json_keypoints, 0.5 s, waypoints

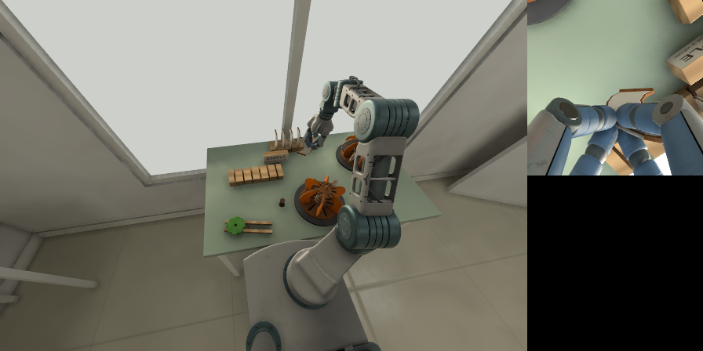R 587 -195 145, 7 7 -100, 99 13 7, 8, tips 0 -11 157, 14 0 157, 0 16 157, -10 0 158. Base. Camera 13 149 725, 59 -11 -80, -18 -98 0
{"arm": {"points": [578.8, -203.3, 264.0, 572.8, -196.3, 143.5, 600.6, -192.8, 145.6], "thumb": [0.0, -11.2, 157.3], "index": [14.4, 0.0, 157.0], "middle": [0.0, 15.9, 157.0], "ring": [-9.6, 0.0, 157.9]}, "base": [0.0, 0.0, 0.000]}

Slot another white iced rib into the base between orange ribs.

{"arm": {"points": [569.7, -200.2, 263.4, 563.0, -198.5, 143.1, 573.7, -181.7, 144.4], "thumb": [0.0, -9.2, 155.3], "index": [10.0, 0.0, 155.1], "middle": [0.0, 11.6, 155.2], "ring": [-4.6, 0.0, 154.9]}}
